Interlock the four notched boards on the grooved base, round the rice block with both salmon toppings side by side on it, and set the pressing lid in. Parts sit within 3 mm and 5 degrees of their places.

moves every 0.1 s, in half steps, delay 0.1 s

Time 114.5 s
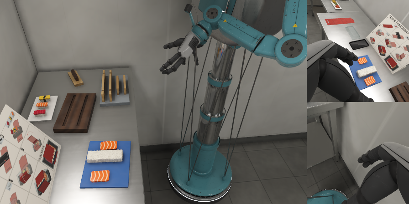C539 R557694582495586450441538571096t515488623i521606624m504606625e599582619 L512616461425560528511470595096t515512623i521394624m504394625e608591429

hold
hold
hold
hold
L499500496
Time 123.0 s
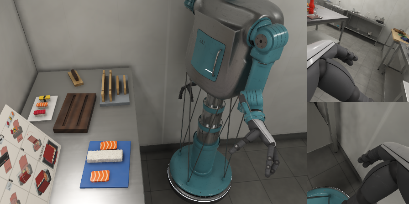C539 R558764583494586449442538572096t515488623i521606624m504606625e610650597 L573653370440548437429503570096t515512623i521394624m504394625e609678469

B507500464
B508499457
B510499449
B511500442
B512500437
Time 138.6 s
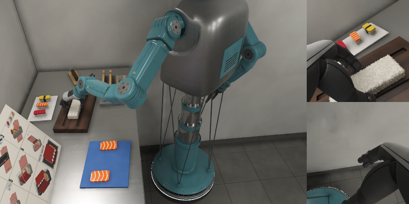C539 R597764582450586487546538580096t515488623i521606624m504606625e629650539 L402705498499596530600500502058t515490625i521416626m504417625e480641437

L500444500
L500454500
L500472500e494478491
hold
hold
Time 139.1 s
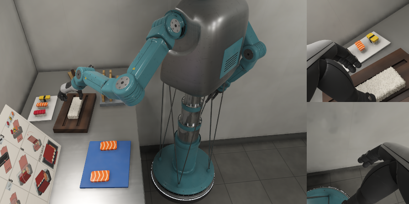C539 R597764582450586487546538580096t515488623i521606624m504606625e629650539 L403694498499596529600500502058t515490625i521416626m504417625e479634434

L500500500
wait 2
Lt500503500i499496500m500507498
Lt500511501i498488501m501526485
Lt500518500i496482499m501536467
Lt500518498i495484497m502527459
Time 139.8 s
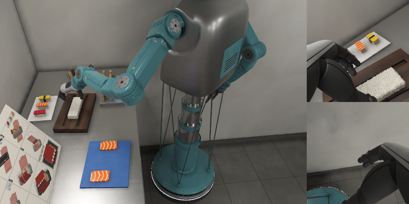C539 R597764582450586487546538580096t515488623i521606624m504606625e629650539 L402694498500596530600500502061t515497625i519407627m505436616e479634434

Lm501513466
hold
Li500498500
Lm500501498
hold
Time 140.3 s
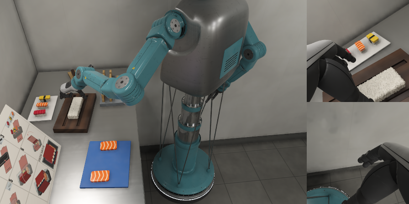C539 R597764582450586487546538580096t515488623i521606624m504606625e629650539 L402694498500596530600500502071t515512623i515394623m506456575e479634434

L502500498t500494501i500509502
L510500481500492500500t500489501i500515502
L519500459502480500500t500486501i500516498
L532500431504468501500t500489497i500512492
L541500409504458501500t500490491i500508489
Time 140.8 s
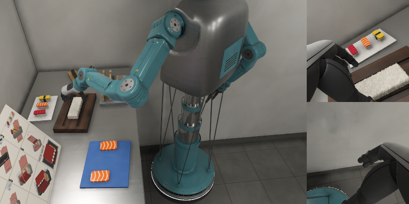C539 R597764582451586487546538580096t515488623i521606624m504606625e629650539 L405694492497595530599500511050t515499624i515412624m506457575e483635432

L547500391504450501500t500490486
L552500384504444501500t500497495i500504493e612528489
L555500381505442503500t500497493e610520496
L555500381505442503500t500497498i500503499m500500499e604518506
L553502381505442503500t500498496i500500499e595518514
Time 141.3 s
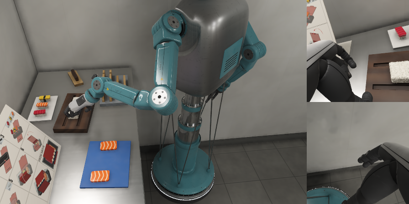C539 R597764582450586487546538580096t515488623i521606624m504606625e629650539 L418694464481594530584500554035t516488612i516420611m506457575e510642429

L554502383503442503500e586518520
L554502383503444505500e577514522
L554500383503444505500m500500501e568526536
L554500383501442506500e556538547
L554502385501442504500
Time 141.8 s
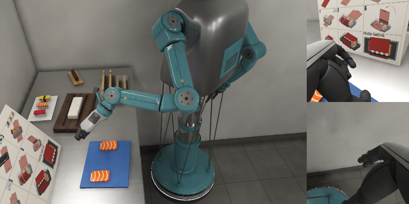C539 R597764582450586487546538580096t515488623i521606624m504606625e629650539 L432694433464591519546500589033t516487610i516420611m506457574e532647435

L552504386501444504500
L551506390501446506500e517512521
L544510404499452506500e508504508
L536516422499460504500e501504504
L522530450498474502500
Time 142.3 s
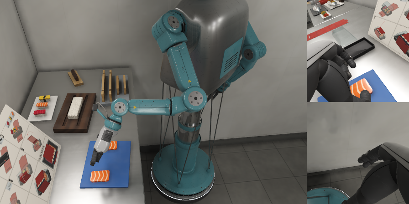C539 R597764582450586487546538580096t515488623i521606624m504606625e629650539 L445695405455589501501500600033t516487610i516420611m506457575e540652442

L511546475500488500500
L503554493
L500548498500498500500
L500530500
hold
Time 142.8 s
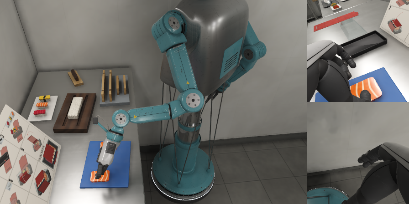C539 R597764582450586487546538580096t515488623i521606624m504606625e629650539 L447706400455589497492500600033t516487610i516420611m506457575e538656445

hold
hold
L500514502
L500530502
L502542502
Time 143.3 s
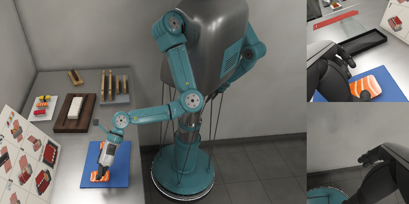C539 R597764582450586487546538580096t515488623i521606624m504606625e629650539 L447709400455589497492500600033t516487610i516420611m506457575e538657446

L500542500e494508508
L500540500
L500532500t500498498i500501498
L500524500t500498500i500502499m500500499
L500514500t500498498i500502498
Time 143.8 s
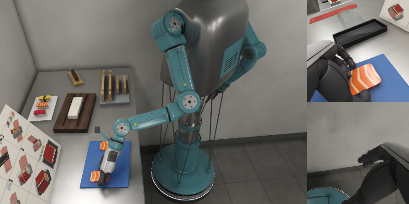C539 R597764582451586487546538580096t515488623i521606624m504606625e629650539 L448718400455589497492500600032t516486609i516421609m506457575e536660449

L500506500t500499500i500501500
L500508500t500497499i500502499m500500498
Lt500497499i501503499m500500497
Lm500500497
Lt500496499i501503499m500500497
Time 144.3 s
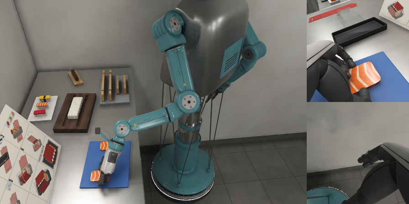C539 R597764582450586487546538580096t515488623i521606624m504606625e629650539 L447719400454589497492500600029t517484607i516423608m506457572e535660449

L502500498t500495499i500504499m500500497
L502480498m500500497
L500454500i500504499m500500497
L498432502498502500500t500496499m500500497
L497424507e515474476
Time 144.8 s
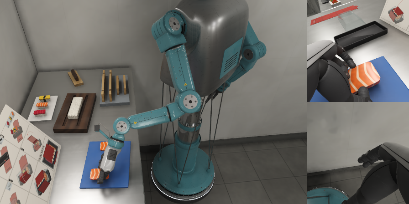C539 R597764582450586487546538580096t515488623i521606624m504606625e629650539 L448714400455589496492500600026t516482607i516424607m506456567e536659448

L489438525500512500500m500499498
L479460552500524500500
L467478583500536500500
L458486606500546500500e502488489
L450492618500552500500e492488483
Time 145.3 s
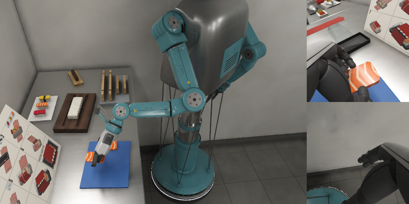C539 R597764582451586487546538580096t515488623i521606624m504606625e629650539 L442702413455589504511501599026t516481606i516424607m506455565e540655445

L449496622502556500500e482490482
L448498624502556500500e471492480
L448498626500556500500e460492476
L448498626500556500500e447492475
L448498626502556500500e435494476
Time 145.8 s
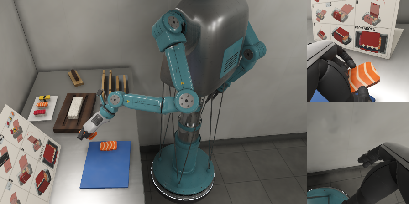C539 R597764582450586487546538580096t515488623i521606624m504606625e629650539 L429701446463589525557501582026t516481606i516424607m506455565e534652440

L448498624502556500500e423492478
L446500625502556500500e412490481
L446498625500556500500e398486486
L446500627500554500500e390484494
L446500627502554500500
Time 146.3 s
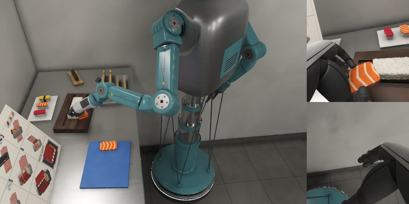C539 R597764582450586487546538580096t515488623i521606624m504606625e629650539 L415701479480590540589501545026t516481606i516424607m506455565e513651435

L446500625502554500500
L451500609500548500500
L460502589500540500500
L474512557502526500500
L484522530502514500500
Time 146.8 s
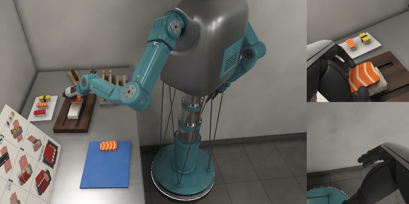C539 R597764582451586487546538580096t515488623i521606624m504606625e629650539 L404702507498590544600500504026t516481606i516424607m506455565e485645438

L494518512
hold
L500502500
hold
hold
L500504498500498502500
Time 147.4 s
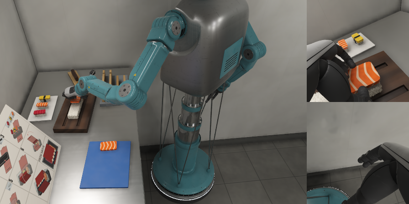C539 R597764582450586487546538580096t515488623i521606624m504606625e629650539 L403705509500589545600500501026t516481606i516424607m506455565e481646441

L500510498
L500516498
L498516500
L500514500
L500512500
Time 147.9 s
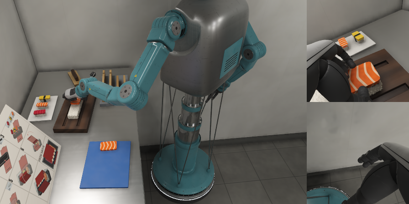C539 R597764582450586487546538580096t515488623i521606624m504606625e629650539 L402707509499589545600501502026t516481606i516424607m506455565e482647442

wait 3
L500502500t500499500i500502500
Lt499500500i500501500
Lt499501500i500499500
Lt499502500i500498500
Lt500502501i500497501
Lt500503502i499497502
Lt500503503i499497503
Li499499502
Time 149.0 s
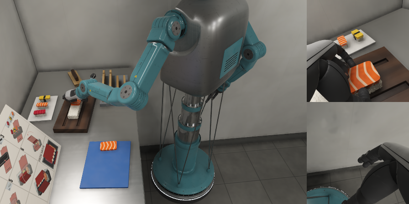C539 R597764582450586487546538580096t515488623i521606624m504606625e629650539 L402709509499589545600501502032t516485608i516420609m506455565e482648442

L500486500t500501501
L500464500
L502444498m500501503
L503432497500498500500m500501506
L513438485500488500500t499500500m500501507e513478475
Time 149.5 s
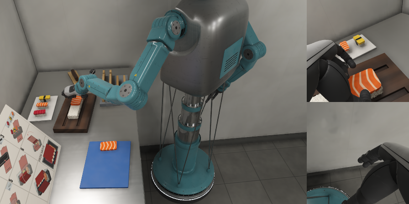C539 R597764582450586487546538580096t515488623i521606624m504606625e629650539 L403701509498589545600501502033t516486609i515420611m506456566e482645440

L527458465500474500500m500500506
L542478441500460500500
L555488424500448500500m500500502
L562494412500440500500
L564498410500438500500e612540508
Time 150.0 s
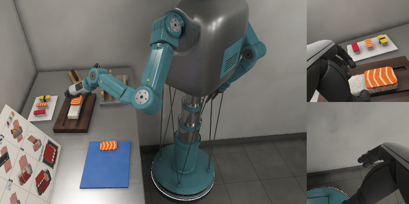C539 R597764582450586487546538580096t515488623i521606624m504606625e629650539 L412692496484589542594501533033t515486609i515420611m506457574e496648435

L564500410500438500500t500501500e604532516
L564502412500438500500e597528523
L565502414500438500500e590524529
L565502414500438498500e581522533
L565502416500438498500e572518537
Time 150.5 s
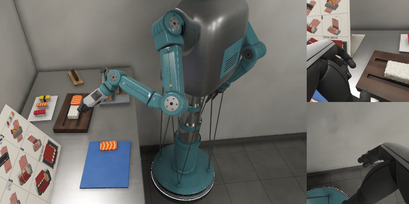C539 R597764582450586487546538580096t515488623i521606624m504606625e629650539 L428692472464589528563501578033t515487610i515420611m506457574e522656440

L563504416500436500500e562516537
L563506416500438500500e548504522
L563506416500438498500e534494505
L556510422500442498500e521484491
L549514434500450500500e516490497
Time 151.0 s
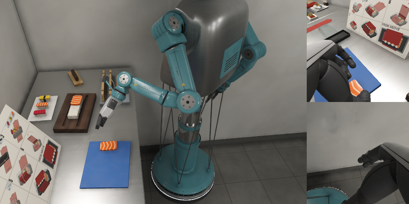C539 R597764582450586487546538580096t515488623i521606624m504606625e629651539 L445692450455589506512500599033t515487610i515420611m506457574e537657446

L534530451500464500500e510494498
L519550473500480498500e500494492
L506562490500492498500e495498497
L502562498e497506507
L500544500e500508510
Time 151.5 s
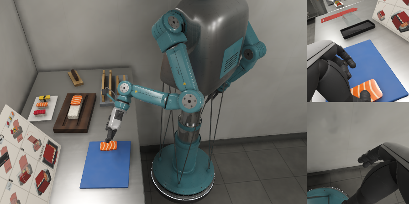C539 R597764582451586487546538580096t515488623i521606624m504606625e629650539 L451703440455589495490500599033t515487610i515420611m506457574e539655445

L500520502e501506504
Le500502500
hold
L500500500
L500504500
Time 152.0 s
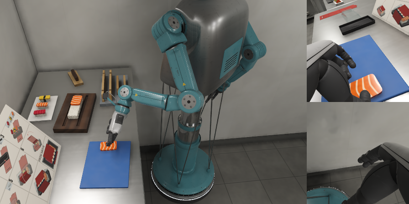C539 R597764582450586487546538580096t515488623i521606624m504606625e629650539 L451707441455589495490500599033t515487610i515420611m506457574e539656446

L497514497
L497526495
L497536497
L500542500e495508507
L500540500e489502496
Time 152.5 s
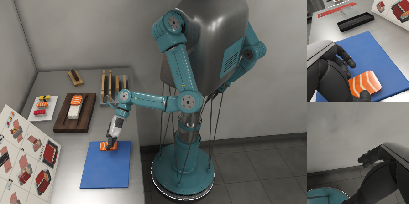C539 R597764582450586487546538580096t515488623i521606624m504606625e629650539 L451713440455589495490500600033t515487610i515420611m506457574e539657447

L500532500t500499499i500501499e488500494
L500522500t500497500i500503499e494500499
L500514500t501498498i501502497
L500508500t500499500i500501500
L502508500t500497499i500502500m500500498
